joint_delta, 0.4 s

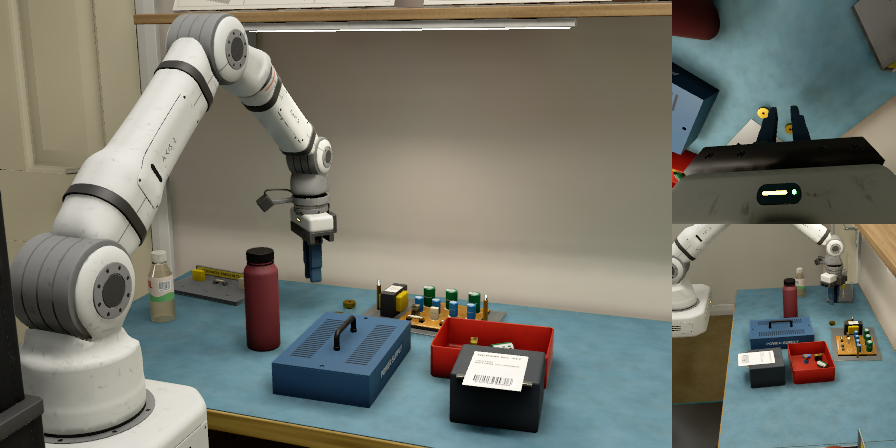R joints 3 45 84 -1 51 44, 681 -36 82, 0 -1 -100, 73 68 0, 18. Torso joints 479. Base. Camera -681 -627 546, 90 36 -24, 37 -93 -2

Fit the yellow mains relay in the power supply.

R406544412508541776500
